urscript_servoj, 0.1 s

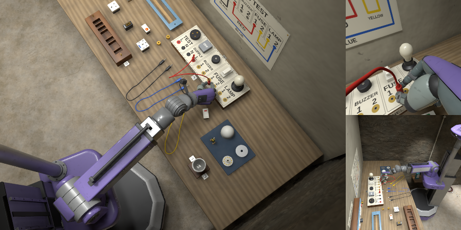R joints -22 94 28 -11 -36 76, 700 271 82, 40 65 -65, 85 -52 0, 0, tips 14 39 122, 16 62 122, 7 33 73, -8 29 65, -17 31 58. Torso joints 461. Base. Camera 428 -200 1391, 6 29 -96, 93 -37 -6
servoj([-0.3820, 1.6487, 0.028, -0.1986, -0.6334, 1.3292])
rq_move(255)
set_thumb([0.014, 0.039, 0.122])
set_index([0.016, 0.062, 0.122])
set_middle([0.007, 0.033, 0.073])
set_ring([-0.008, 0.029, 0.065])
set_little([-0.017, 0.031, 0.058])
set_torso([0.461])
set_base([0.000, 0.000, 0.0000])

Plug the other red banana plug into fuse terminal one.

servoj([-0.4043, 1.6505, 0.047, -0.2113, -0.6650, 1.3571])
set_thumb([0.016, 0.048, 0.119])
set_index([0.017, 0.056, 0.121])
set_ring([-0.009, 0.029, 0.063])
set_little([-0.016, 0.031, 0.059])
set_base([0.000, 0.000, -0.0001])
